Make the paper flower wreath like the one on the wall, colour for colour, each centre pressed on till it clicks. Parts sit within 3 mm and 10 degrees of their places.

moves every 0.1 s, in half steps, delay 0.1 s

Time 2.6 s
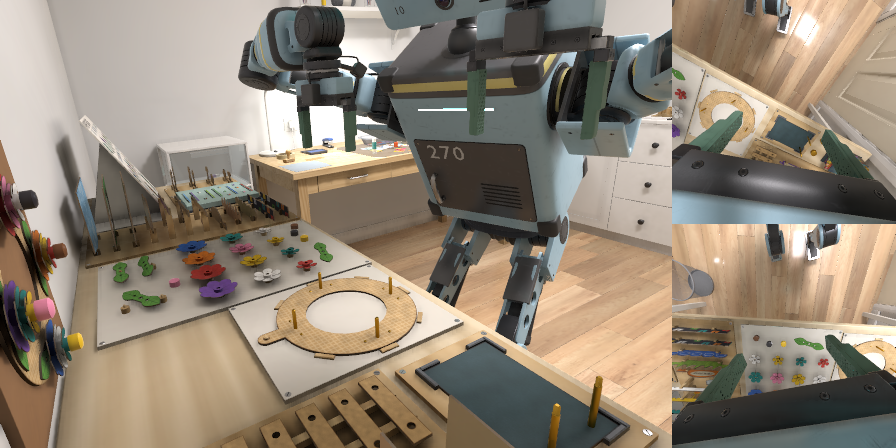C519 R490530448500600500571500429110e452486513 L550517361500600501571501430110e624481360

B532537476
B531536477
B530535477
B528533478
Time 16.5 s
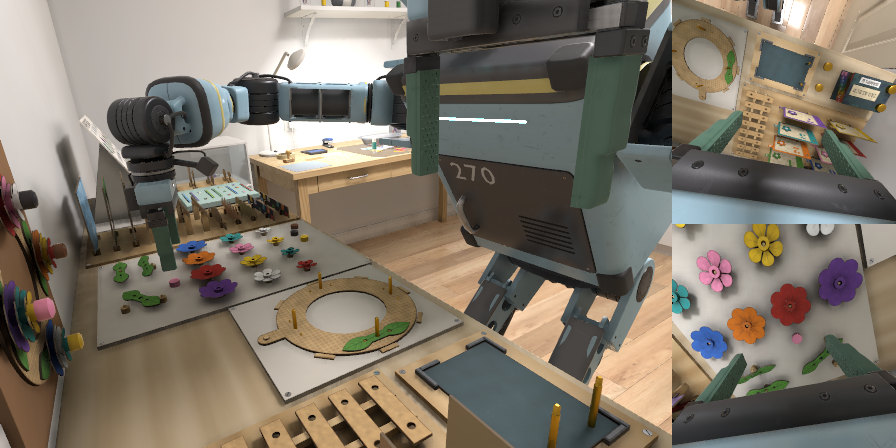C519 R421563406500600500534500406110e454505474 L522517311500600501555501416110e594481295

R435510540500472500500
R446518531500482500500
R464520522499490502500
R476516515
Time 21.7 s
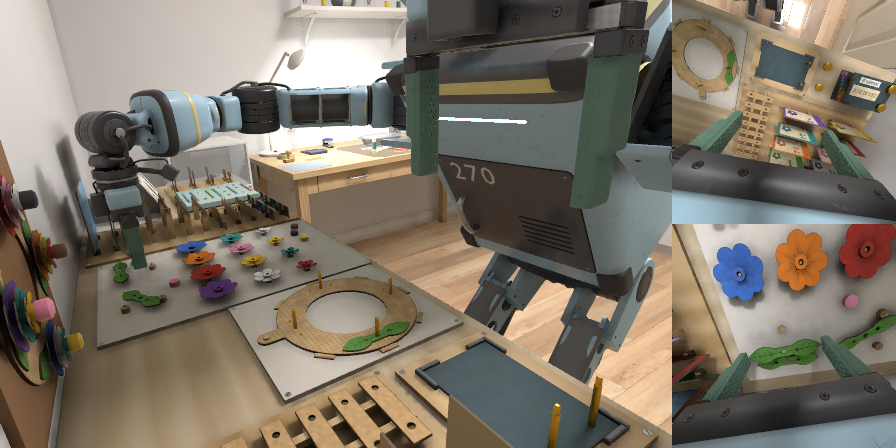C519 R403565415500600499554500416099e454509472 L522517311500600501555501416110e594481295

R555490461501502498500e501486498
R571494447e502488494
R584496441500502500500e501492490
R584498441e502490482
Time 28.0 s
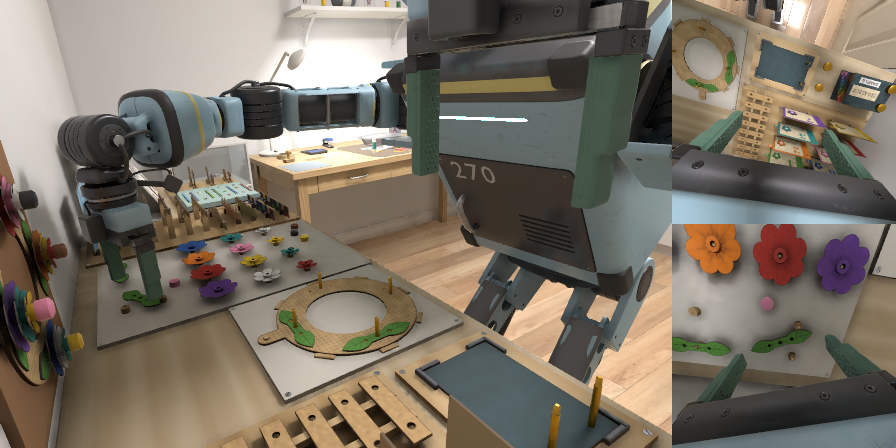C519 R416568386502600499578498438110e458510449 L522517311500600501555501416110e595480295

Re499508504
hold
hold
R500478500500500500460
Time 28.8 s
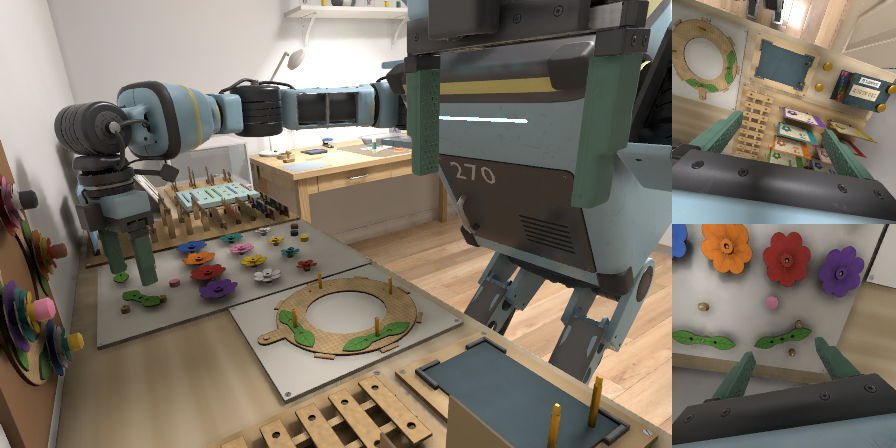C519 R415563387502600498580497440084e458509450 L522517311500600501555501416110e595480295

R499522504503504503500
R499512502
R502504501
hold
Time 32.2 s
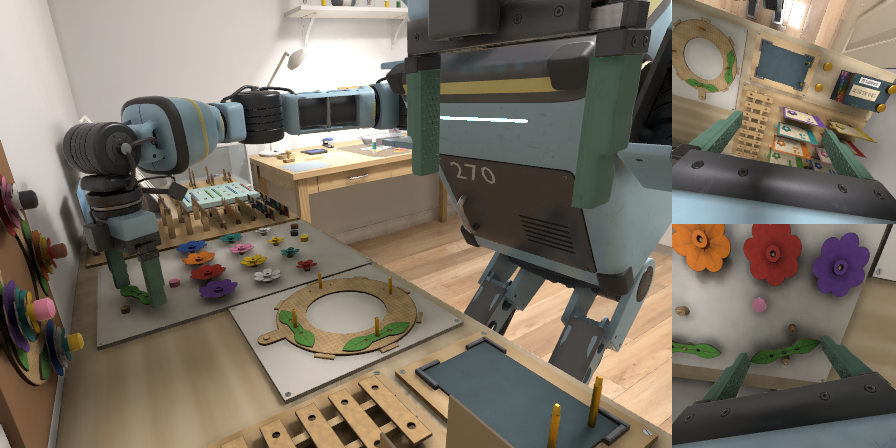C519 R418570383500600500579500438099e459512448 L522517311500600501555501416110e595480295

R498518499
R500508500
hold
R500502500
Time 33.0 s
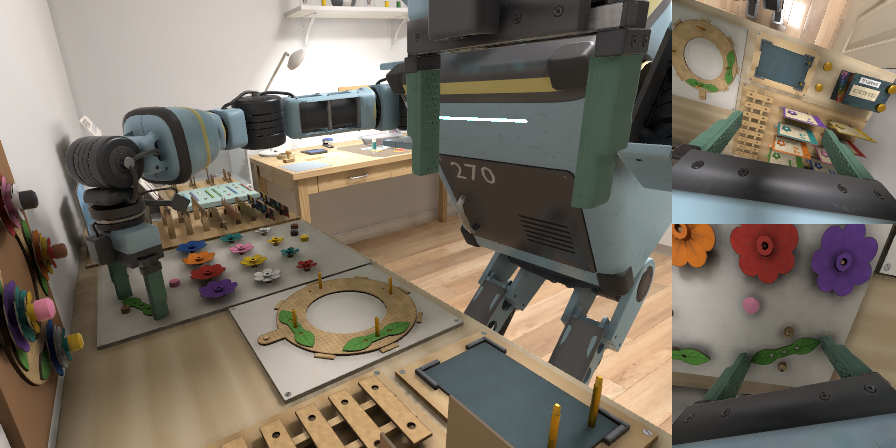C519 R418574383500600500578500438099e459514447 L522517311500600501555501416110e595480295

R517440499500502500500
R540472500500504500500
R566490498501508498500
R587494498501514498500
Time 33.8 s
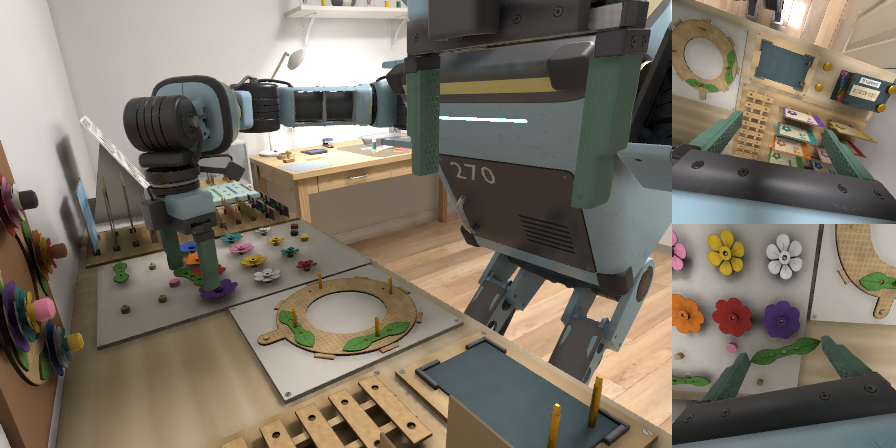C519 R442563382499600500570500429099e456508457 L522517311500600501555501416110e595480295

R606500498501516498500
R604500497501516498500
R602500497500518500500
R602500497500518500500
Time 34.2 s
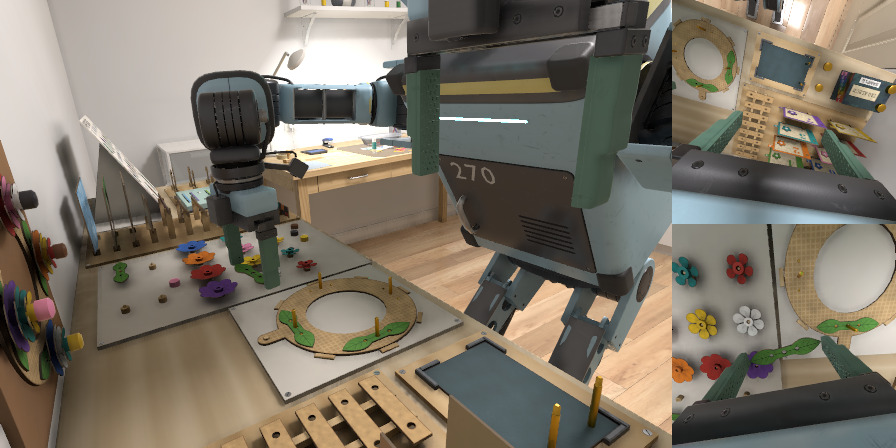C519 R464563381500600500561500421099e456506457 L522517311500600501555501416110e594481295

R602500497501516498500
R604500497501516498500
R602500497500516500500e515488459
R602500497500516500500
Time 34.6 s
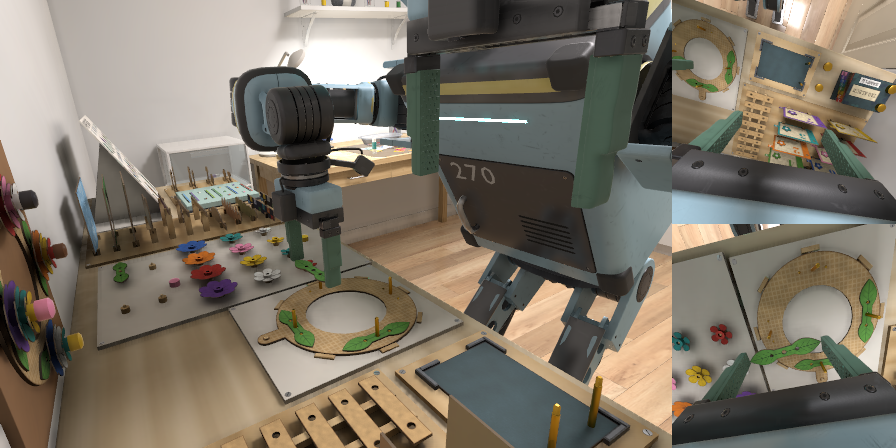C519 R487563380500600500550500414099e458505451 L522517311500600501555501416110e594481295

R591504498501514498500
R580508498501510498500
R555508499
R534508500
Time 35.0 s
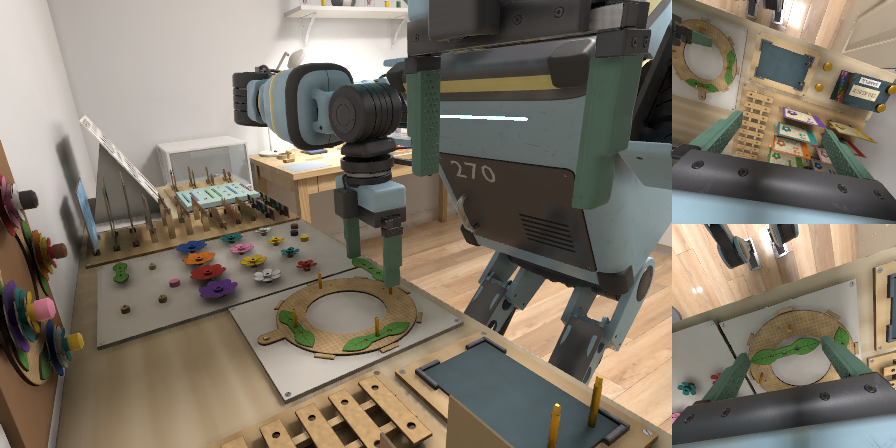C519 R506563379500600500541500409099e462504441 L522517311500600501555500416110e595480295

R515504500
hold
hold
hold
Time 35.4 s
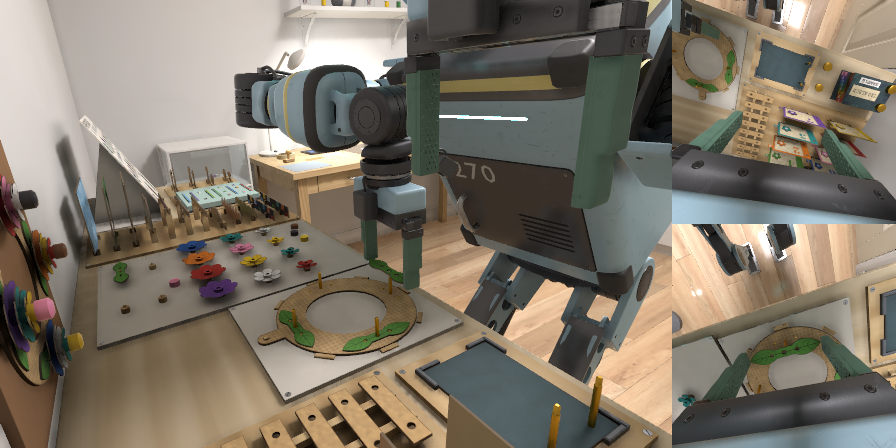C519 R511564379500600500541500409099e463504439 L522517311500600501555500416110e595480295

R501504498500502500500
R501508496
R501512496
R501518498
R500528500
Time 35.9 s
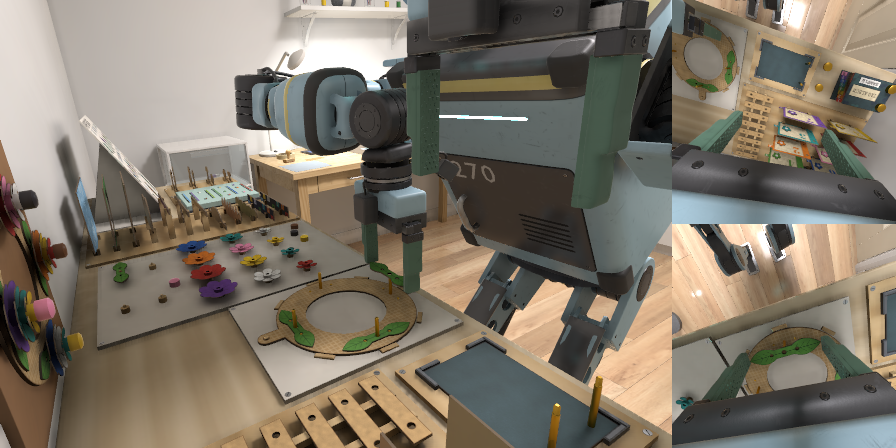C519 R511566379500600500540500408099e463505438 L522517311500600501555501416110e595480295

R500536500
R500528500
R500514500
hold
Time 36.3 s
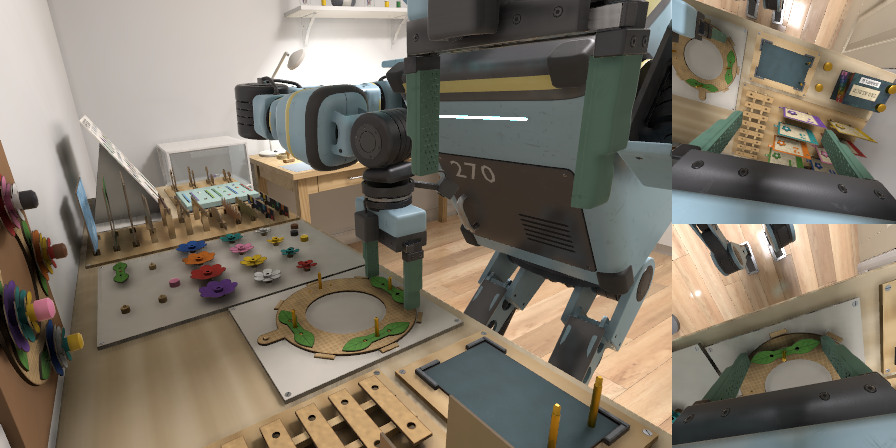C519 R511572379500600500540500408099e463509438 L522517311500600501555501416110e595480295

hold
hold
R500500500500500500511
hold
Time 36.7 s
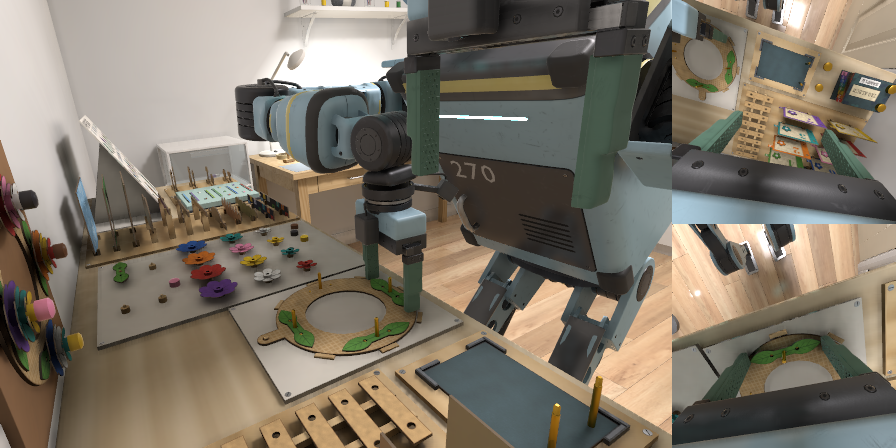C519 R511572379500600500540500408099e463509438 L522517311500600501555501416110e595480295

hold
hold
R500484500
R500456500
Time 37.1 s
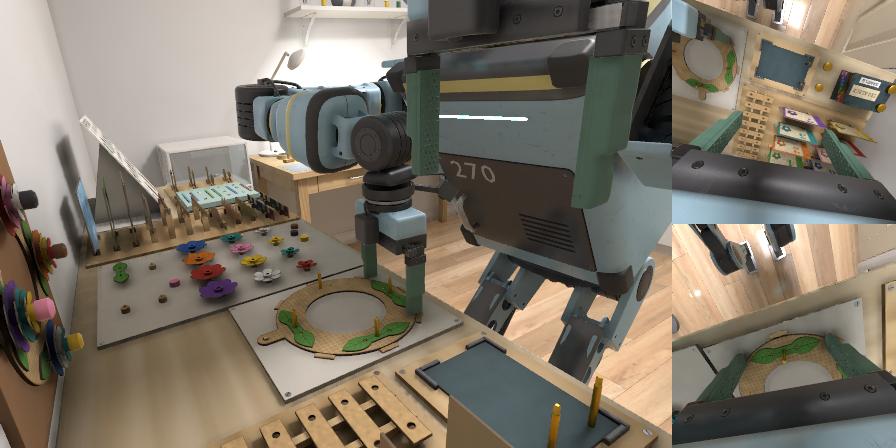C519 R511572379500600500540500408110e463509438 L522517311500600501555501416110e595480295

R489446503
R472462508e490472524
R445482514500498500500
R418492520
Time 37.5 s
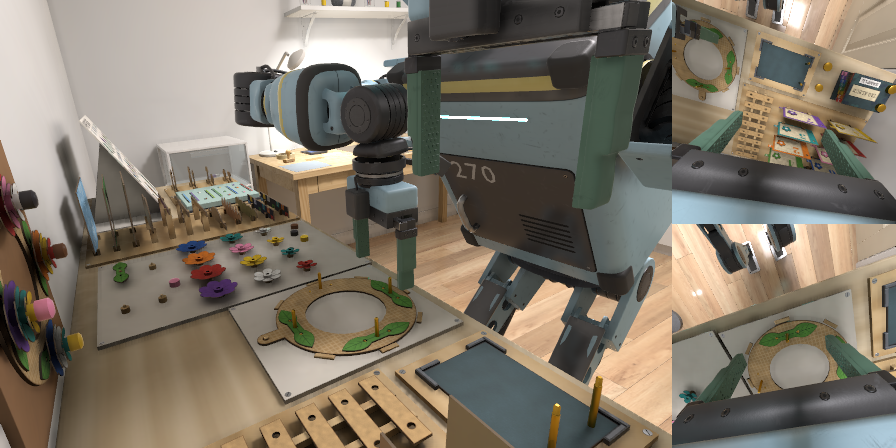C519 R507563380500600500540500409110e462504440 L522517311500600501555501416110e595480295

R402496525500498500500
R397500528500498500500
R397500528500496500500
R397500526
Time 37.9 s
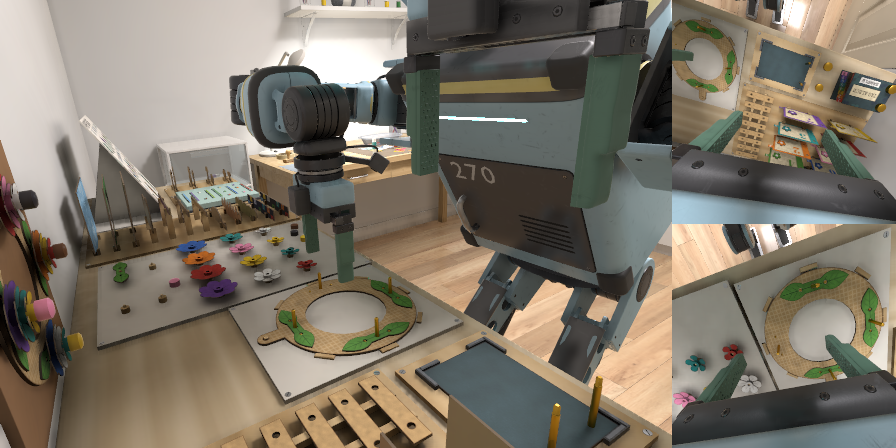C519 R486563386500600500542500409110e457504454 L522517311500600501555501416110e595480295

R395500525500498500500
R395500527500498500500
R397500528500496500500e495498542
R397500526
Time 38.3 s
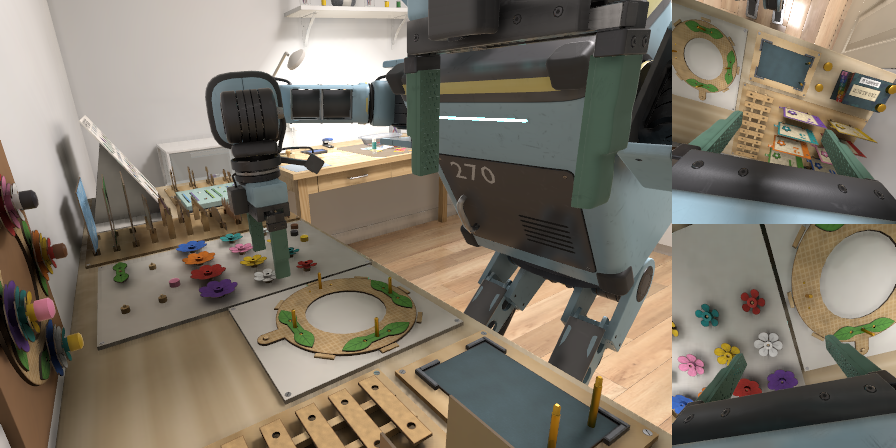C519 R464563392501600500544500410110e455506466 L522517311500600501555501416110e595480295

R397500526499498502500
R397500526499498502500
R395500527499498502500
R395500527500496500500
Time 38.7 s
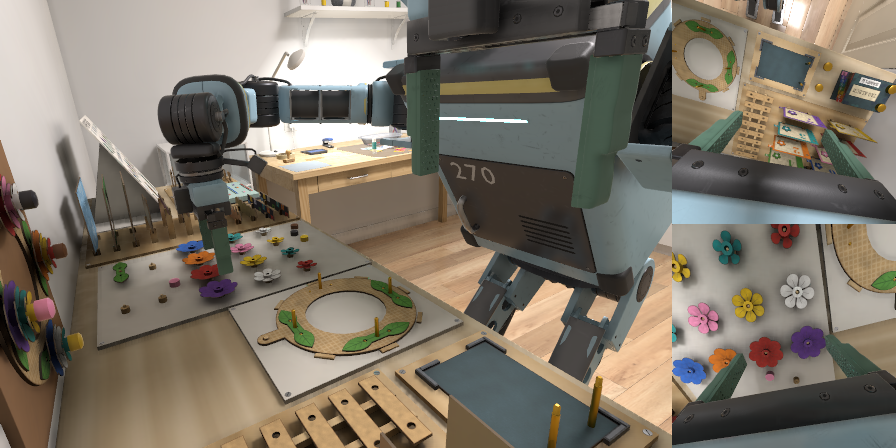C519 R441563398501600500546499411110e454507473 L522517311500600501555501416110e595481295

R397500526
R397500526501498503500
R397500526501498503500
R397500526499496502500
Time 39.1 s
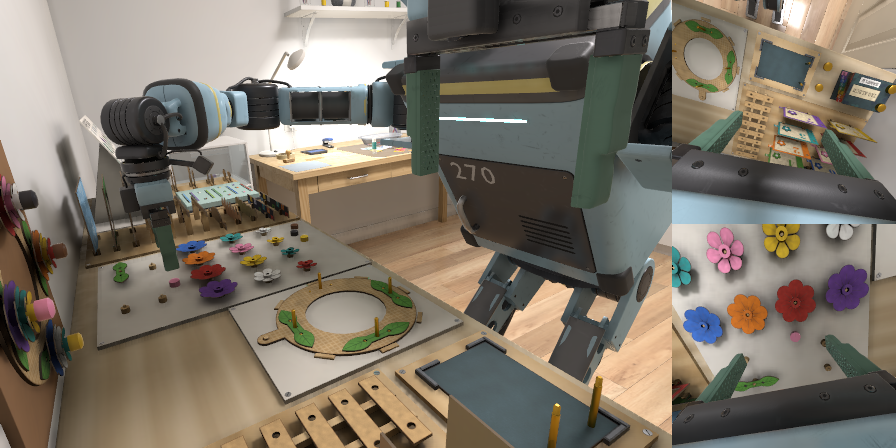C519 R419563404501600500548500412110e454508472 L522517311500600501555500416110e595481295

R404504524
R416512519
R437516513
R460516506
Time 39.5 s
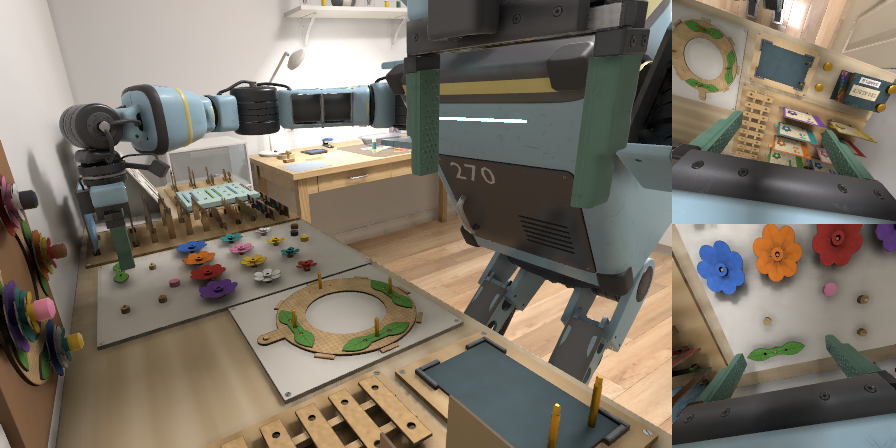C519 R400564410501600500549499413110e455509464 L522517311500600501555500416110e594481295

R479512502
R492506499
hold
hold
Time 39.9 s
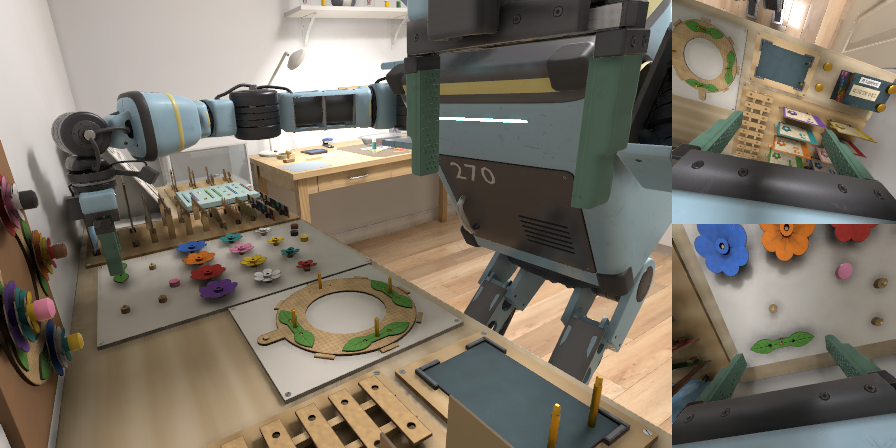C519 R396566410500600500549500413110e456511458 L522517311500600501555500416110e594481295

R501508504
R499518508
R500526506
R500524500
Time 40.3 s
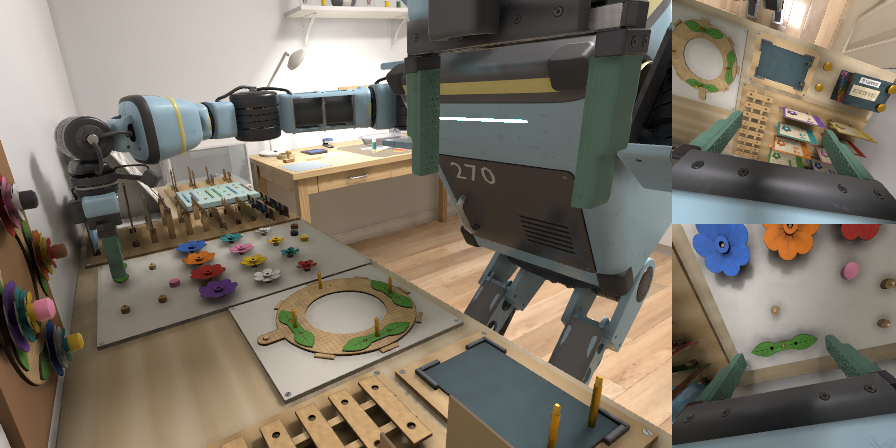C519 R396569411500600500549500413110e456512459 L522517311500600501555501416110e594481295

R501518498
R500508500
R500504500
hold
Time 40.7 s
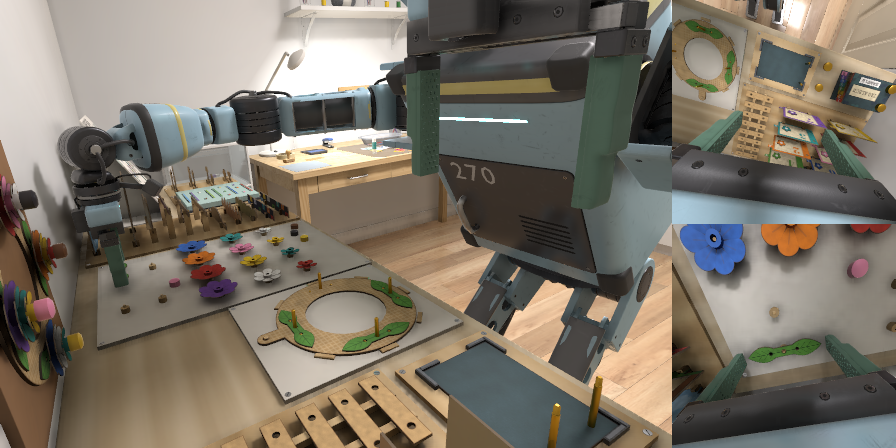C519 R396572411500600500549500413110e456514459 L522517311500600501555501416110e594481295

R500500500500500500497
R500500500500500500496
R500500500500500500497
hold
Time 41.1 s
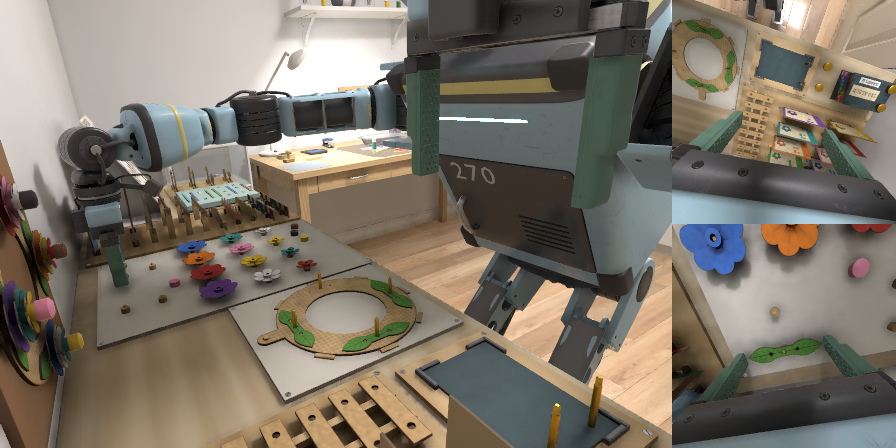C519 R396572411500600500549500413104e456514459 L522517311500600501555501416110e594481295

R500500500500500500497
hold
R500500500500500500497
hold
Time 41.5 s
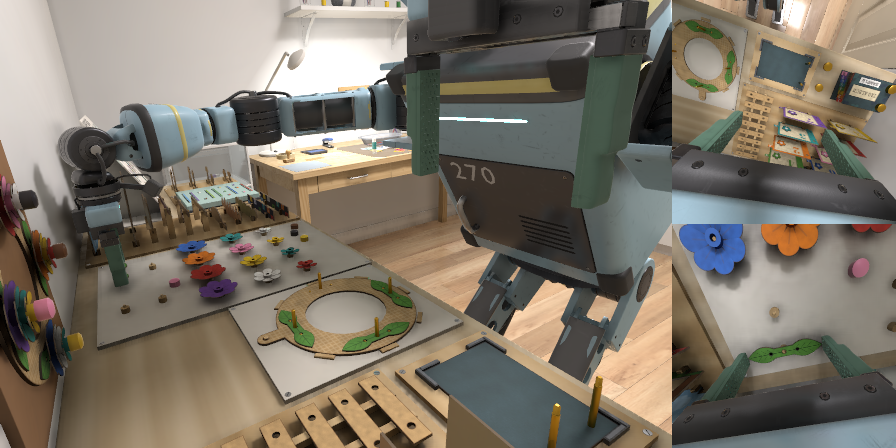C519 R396572411500600500549500413099e456514459 L522517311500600501555501416110e594481295

hold
hold
R500470500
R503446499500502500500
R516450497500506500500
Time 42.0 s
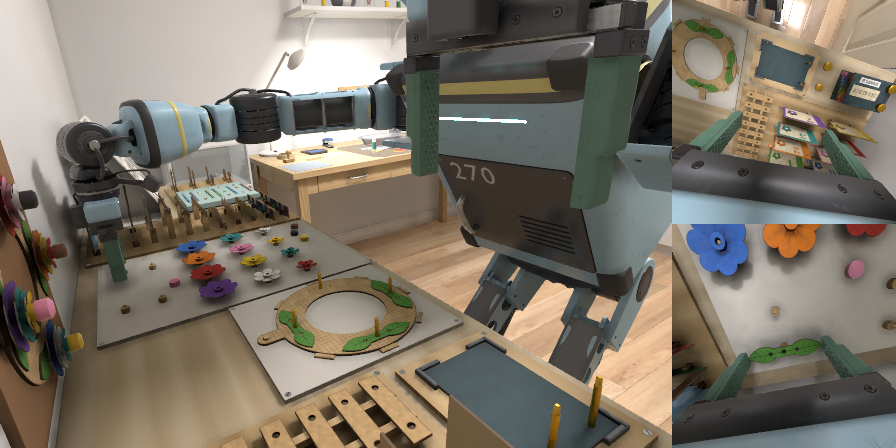C519 R396568411500600500549500413099e456513459 L522517311500600501555500416110e594481295

R532476491500510500500
R550490487500520500500
R564496483501530498500e495490541
R571498483501536498500e497490537
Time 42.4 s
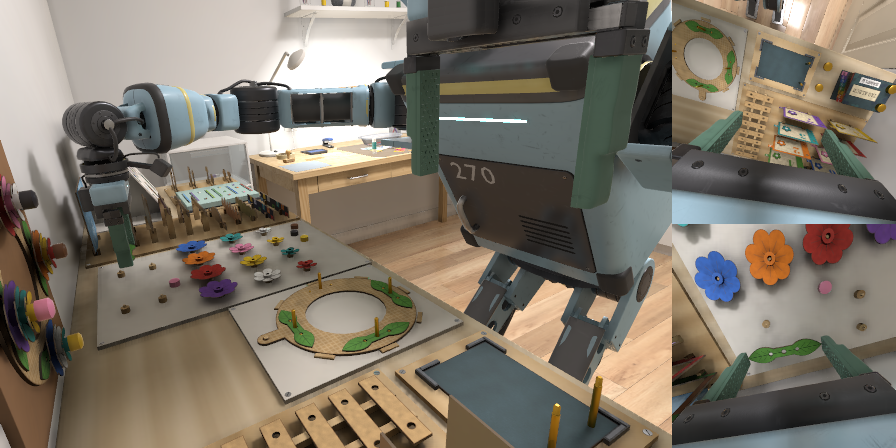C519 R404563409500600500538500408099e455509465 L522517311500600501555501416110e594481295

R571498483500538500500e498492533
R571500483500540500500e498496525
R571500481501540498500e501494517
R569500480501540498500
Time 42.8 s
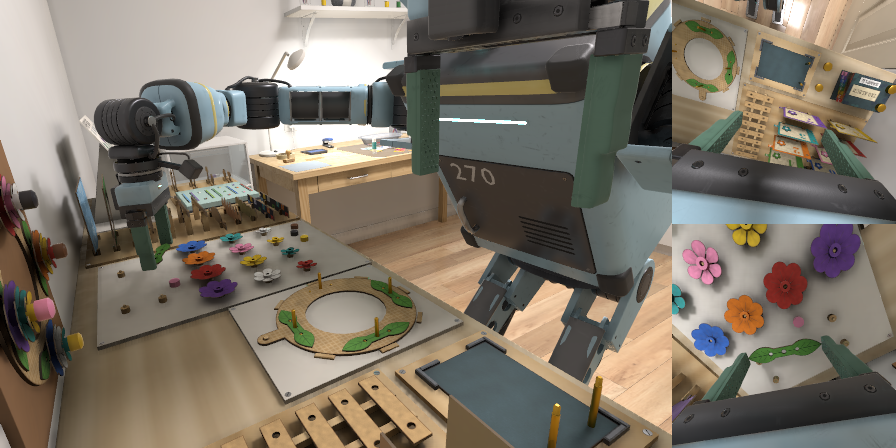C519 R419563405499600500511500401099e454507472 L522517311500600501555501416110e594481295

R569502480501538498500
R569502480498538499500
R569500482498538499500
R571498483501540498500
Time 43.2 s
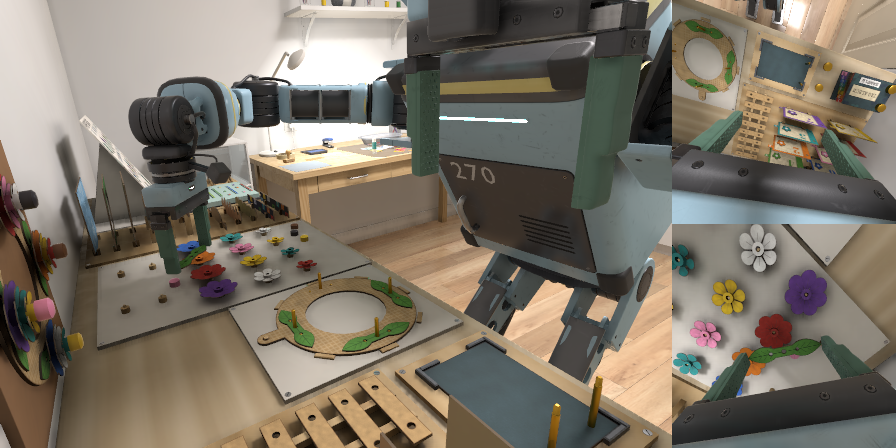C519 R434563400500600500482500402099e454506474 L522517311500600501555501416110e594480295

R571500481501540498500
R571500481500540500500
R569500480500538500500
R569500480500538500500
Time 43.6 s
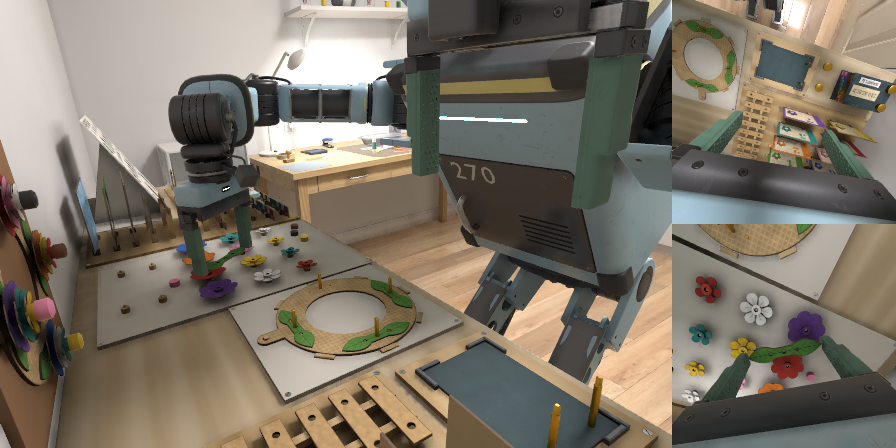C519 R449563396500600500454500411099e454506473 L522517311500600501555501416110e595480295

R571500481501538498500e502490480
R571500483501540498500
R569500482500540500500
R569502480500538500500
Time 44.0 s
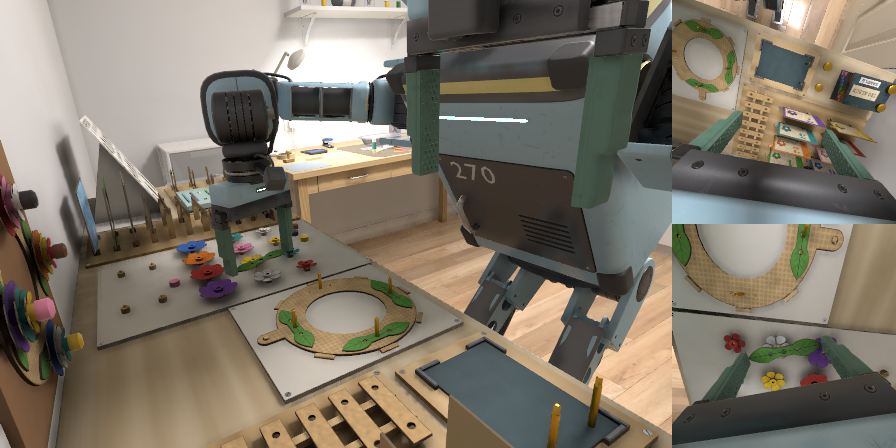C519 R465563392500600500431500428099e455504468 L522517311500600501555500416110e595480295

R569500480500536500500
R569504482501532498500
R562506484501526498500
R549508486
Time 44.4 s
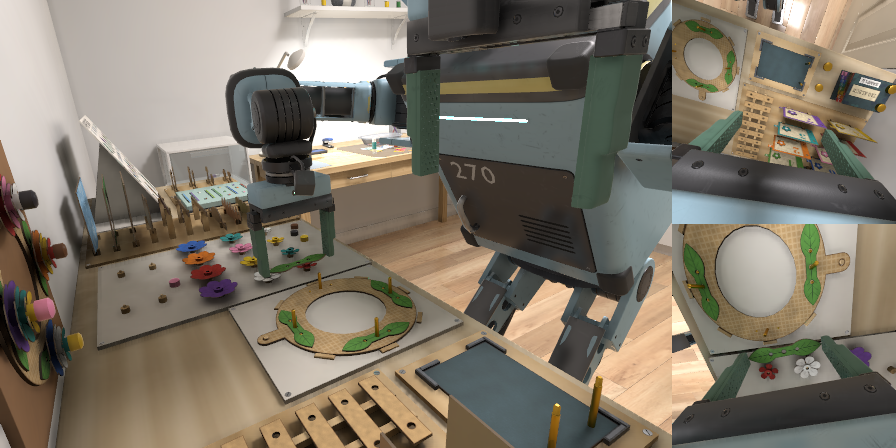C519 R479563388500600500415500447099e456504461 L522517311500600501555500416110e594480295

R534508492500504500500
R516506497
R504502499
hold
